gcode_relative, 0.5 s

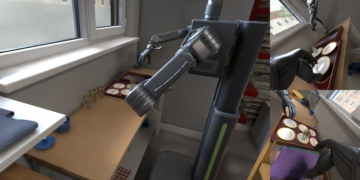R 436 -332 151, 0 0 -100, 57 82 0, 70, tips 13 -2 105, 20 80 106, 6 81 105, -8 34 55, -18 33 50. L 330 -27 51, 29 -28 -91, -66 63 -41, 30, tips 13 -18 105, 17 -61 105, 3 -61 105, -10 -61 103, -23 -63 92. Base. Camera 107 874 514, 28 -86 -43, -94 -34 5

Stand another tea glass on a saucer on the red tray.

T1 G91 G1 X0.0 Y0.0 Z0.0 A0.0 B0.0 C0.0 S69.6
T2 G91 G1 X-0.8 Y0.2 Z3.7 A0.4 B0.6 C-0.3 S38.6
T2 M100 (index) 0.0 -1.1 0.1
